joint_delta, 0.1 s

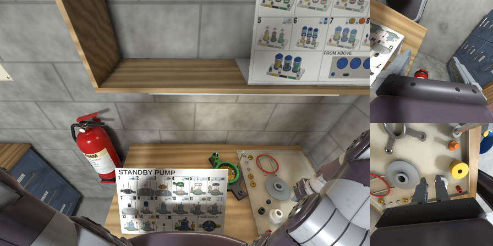R joints 50 20 31 106 0 23 -134, 278 -451 113, 1 -1 -100, -99 12 -1, 22. L joints 69 -10 22 136 0 32 -52, 136 386 216, 0 -1 -100, -30 95 -1, 94. Torso joints 804. Base. Camera 23 1 805, 72 1 -69, 1 -100 0

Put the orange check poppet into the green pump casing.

R501496501504500498500500 L505501500499502500493500 B495504500
